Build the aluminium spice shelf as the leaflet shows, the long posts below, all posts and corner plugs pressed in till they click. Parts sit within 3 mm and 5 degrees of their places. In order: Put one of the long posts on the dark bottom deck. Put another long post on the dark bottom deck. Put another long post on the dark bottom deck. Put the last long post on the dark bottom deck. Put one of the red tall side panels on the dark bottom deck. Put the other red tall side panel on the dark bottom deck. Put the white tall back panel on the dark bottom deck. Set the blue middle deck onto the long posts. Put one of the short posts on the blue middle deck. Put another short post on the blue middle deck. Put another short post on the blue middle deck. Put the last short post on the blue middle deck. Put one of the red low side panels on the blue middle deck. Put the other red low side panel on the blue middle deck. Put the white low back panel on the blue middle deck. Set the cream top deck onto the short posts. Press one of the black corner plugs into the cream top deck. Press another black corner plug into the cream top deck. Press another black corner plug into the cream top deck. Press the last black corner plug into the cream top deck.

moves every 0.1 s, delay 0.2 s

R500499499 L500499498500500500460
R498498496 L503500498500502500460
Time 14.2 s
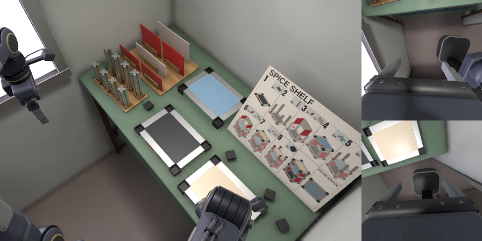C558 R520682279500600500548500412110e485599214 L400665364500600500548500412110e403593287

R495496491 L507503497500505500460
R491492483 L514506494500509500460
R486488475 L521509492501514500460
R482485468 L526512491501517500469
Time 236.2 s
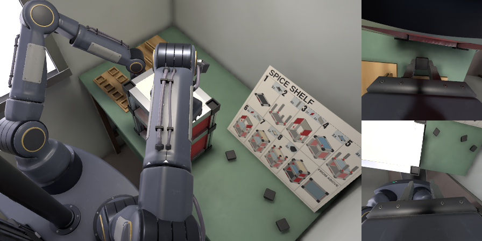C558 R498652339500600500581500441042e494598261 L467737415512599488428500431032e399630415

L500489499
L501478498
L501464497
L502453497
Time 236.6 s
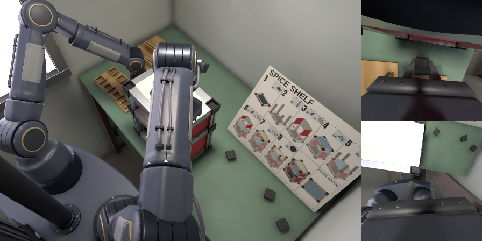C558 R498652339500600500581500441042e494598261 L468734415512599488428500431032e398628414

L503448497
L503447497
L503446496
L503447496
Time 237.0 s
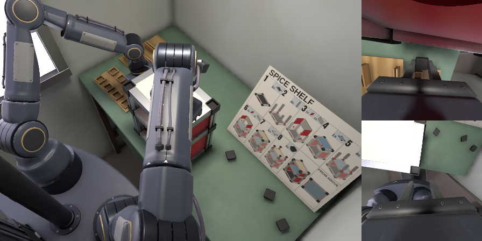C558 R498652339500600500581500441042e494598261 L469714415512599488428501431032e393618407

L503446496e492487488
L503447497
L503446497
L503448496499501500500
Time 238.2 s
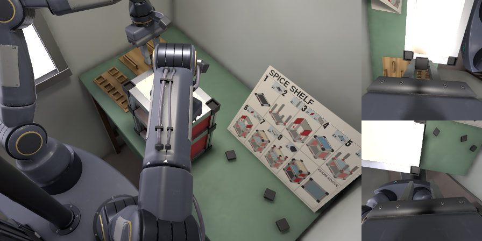C558 R498652339500600500581500441042e494598261 L483660402512598487426500432032e402609396

L541500466501501499500
L541499466501502499500
L542499466500502499500
L540500468
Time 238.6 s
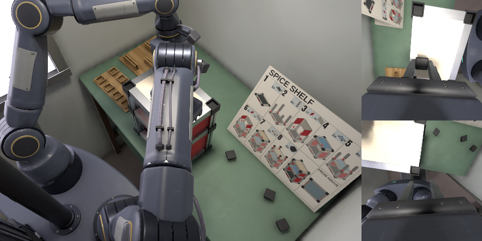C558 R498652339500600500581500441042e494598261 L504660386511599487425500434032e420612391

L539500468500501500500
L533501472
L525505479500501499500
L514506488
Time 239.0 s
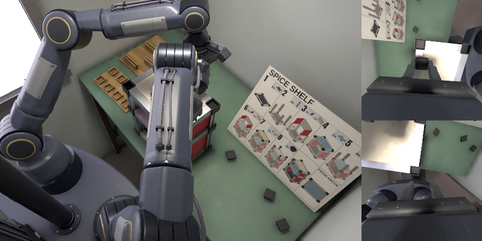C558 R498652339500600500581500441042e494598261 L520660373510599487424500435032e437618382

L505505495
L500503499
hold
L498500500
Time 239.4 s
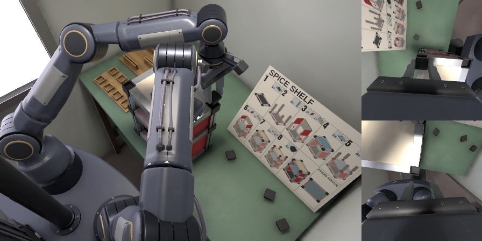C558 R498652339500600500581500441042e494598261 L525663370511599487424500436032e441620380

hold
hold
hold
hold
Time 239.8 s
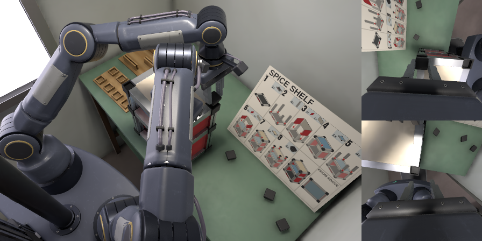C558 R498652339500600500581500441042e494598261 L524663370511598487423500436032e441620380

hold
L498499500
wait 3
L499503500e501503504
L499507500
L499510500
L498510499
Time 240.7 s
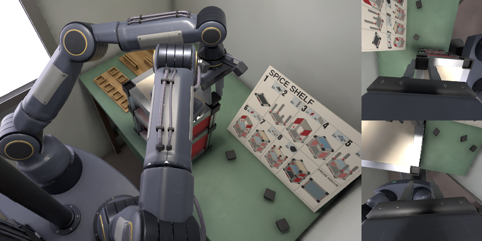C558 R498652339500600500581500441042e494598261 L525664370511598487424500436032e441621381

L498510499
L498510500
L499508500
hold
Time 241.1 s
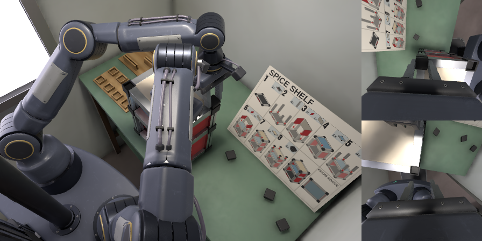C558 R498652339500600500581500441042e494598261 L524668370512598487424501436032e440621383

hold
L499508500
L499510499
L499512499
L499511499
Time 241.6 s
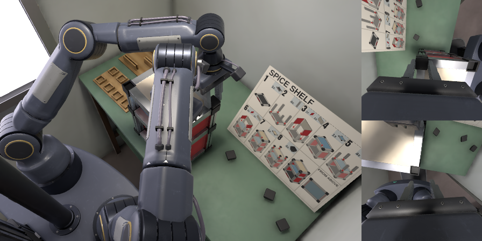C558 R498653339500600500581500441042e494598261 L524669370512598487424501436032e440621383

L499512499
L499513499
L499514499
L499513499
L499508500
L499502500
R499499500 L499501500
hold
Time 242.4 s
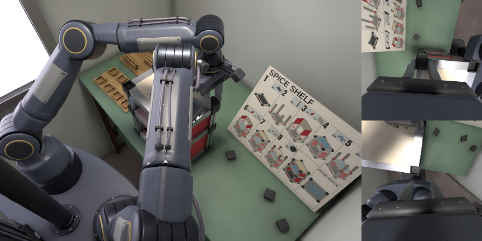C558 R498653339500600500581500441042e494598261 L524669370512598487424500436032e440621383

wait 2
R498500499500500500510 L498501500500500500516
hold
R499499500
hold
